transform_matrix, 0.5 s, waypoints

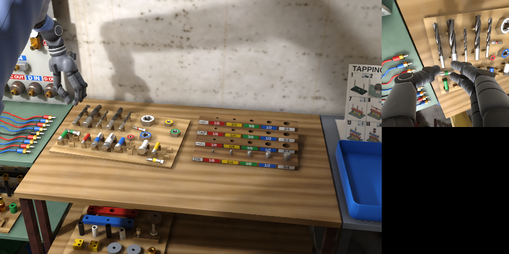R 631 -805 125, -20 -7 -98, -89 -40 21, 21, tips 0 -22 177, 15 21 178, -15 21 178. Base. Camera -827 -118 967, 64 -56 -53, -66 -76 1
matrix: 0.408 -0.892 -0.196 0.631 -0.913 -0.401 -0.074 -0.805 -0.013 0.209 -0.978 0.125; gripper: 0.021; thumb: 0.000 -0.022 0.177; index: 0.015 0.021 0.178; middle: -0.015 0.021 0.178
base: 0.000 0.000 0.000

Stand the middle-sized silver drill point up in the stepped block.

matrix: 0.582 -0.787 -0.205 0.660 -0.814 -0.564 -0.140 -0.833 -0.005 0.248 -0.969 0.095; index: 0.015 0.022 0.178; middle: -0.015 0.022 0.178
